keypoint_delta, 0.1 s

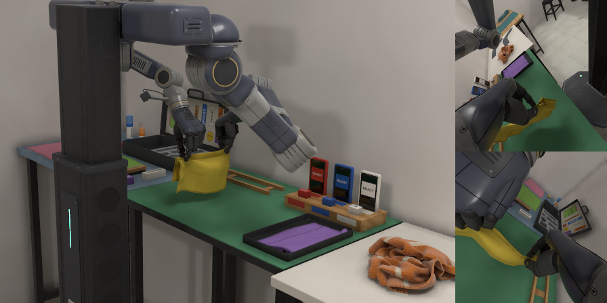R 4 470 1846, -1 100 2, -65 -3 76, 0, tips 16 39 123, 16 53 124, 7 45 63, -10 43 56, -22 42 51. L -112 470 1747, -4 100 4, -64 -5 76, 0, tips 16 -39 123, 17 -54 124, 6 -45 63, -10 -43 56, -22 -42 51. Base. Camera 628, 1 25 97, 100 -2 0

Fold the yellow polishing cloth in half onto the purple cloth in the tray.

R537497463496499499496499499t501510496i502489496m500500500r500500500l501499501 L537496459500501503501501504t500490497i501509497m500500500r500500500l500500500 B500500500
